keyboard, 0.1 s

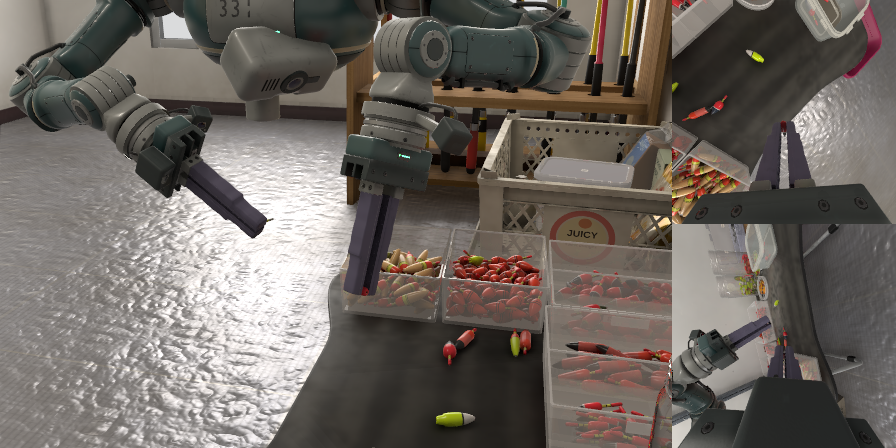R -92 260 694, 76 52 -39, -36 84 41, 2. L 23 292 611, -22 94 -26, -75 -33 -57, 7. Camera 665, 0 35 94, 100 1 0

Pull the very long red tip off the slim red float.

R> x2 L> d5 f8 s7 i2 q7 x7
